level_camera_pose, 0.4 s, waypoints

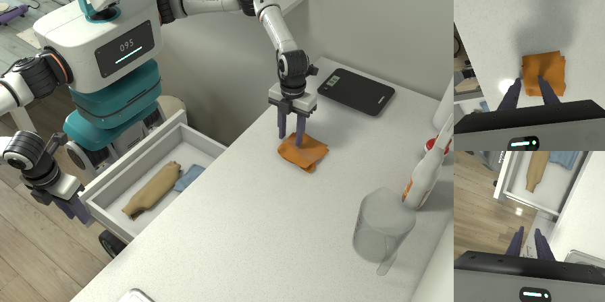R -386 843 569, 10 99 7, 91 -6 -41, 30. L 168 895 872, 5 100 -6, 79 -7 -61, 47. Base. Camera 1837, -2 74 68, 100 3 0
R404711392510599507591494459030 L542724468505600494579493439047 B500500500

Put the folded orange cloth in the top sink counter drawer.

R396711386507600503580497439030 L542728468505600494579492439047
